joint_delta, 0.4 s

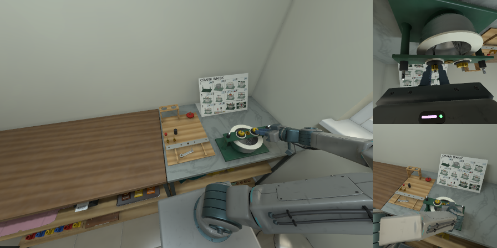R joints 119 41 58 116 30 37 72, 348 -384 163, 76 20 -62, -25 97 1, 17. Torso joints 534. Base. Head -14 46. Camera 2 130 696, 68 -17 -72, -25 -97 0

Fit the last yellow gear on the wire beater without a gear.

R496507495502499493494495 B500500500
